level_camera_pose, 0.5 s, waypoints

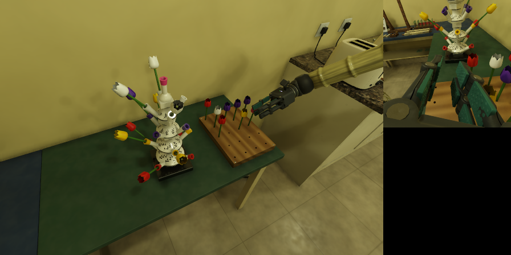R 305 518 603, -85 31 -42, -30 37 88, 26. Base. Camera 706, 2 72 69, 100 -3 0
R576630401415531458470537588026 B500500500

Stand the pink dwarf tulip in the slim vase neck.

R599646402410526464468517593026
